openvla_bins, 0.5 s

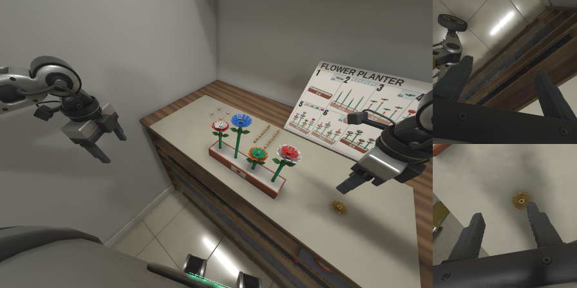R 327 91 352, -1 67 74, 84 -40 37, 54. L -307 11 432, 0 67 74, 10 -74 67, 78. Base. Camera 467, 0 -68 -74

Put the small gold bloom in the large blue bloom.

160 181 168 128 130 130 125 128 128 128 128 128 128 181 128 128 128
